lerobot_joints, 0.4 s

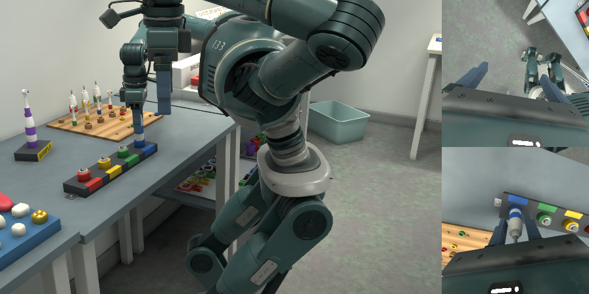R joints 100 48 -106 129 -90 79 -97, 337 -158 890, 0 0 -100, 5 100 0, 36. L joints 31 122 5 126 136 -102 33, 233 345 1138, 0 0 -100, 0 -100 0, 110. Torso joints 344. Base. Camera 199 1117 1381, -7 -91 -40, -100 8 1
{"right_j1.pos": 99.9, "right_j2.pos": 48.0, "right_j3.pos": -105.5, "right_j4.pos": 129.4, "right_j5.pos": -89.7, "right_j6.pos": 79.5, "right_j7.pos": -96.9, "right_grip.pos": 33, "left_j1.pos": 31.2, "left_j2.pos": 121.9, "left_j3.pos": 4.7, "left_j4.pos": 125.7, "left_j5.pos": 135.9, "left_j6.pos": -101.7, "left_j7.pos": 32.8, "left_grip.pos": 100, "t1.pos": 344.3, "forward.pos": 0.0, "left.pos": 0.0, "turn_left.pos": 0.0}

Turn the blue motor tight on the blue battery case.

{"right_j1.pos": 99.8, "right_j2.pos": 48.2, "right_j3.pos": -105.4, "right_j4.pos": 129.6, "right_j5.pos": -90.1, "right_j6.pos": 79.4, "right_j7.pos": -102.3, "right_grip.pos": 20, "left_j1.pos": 31.2, "left_j2.pos": 121.9, "left_j3.pos": 4.6, "left_j4.pos": 125.8, "left_j5.pos": 135.8, "left_j6.pos": -101.7, "left_j7.pos": 32.9, "left_grip.pos": 100, "t1.pos": 344.8, "forward.pos": -0.1, "left.pos": -0.1, "turn_left.pos": 0.0}
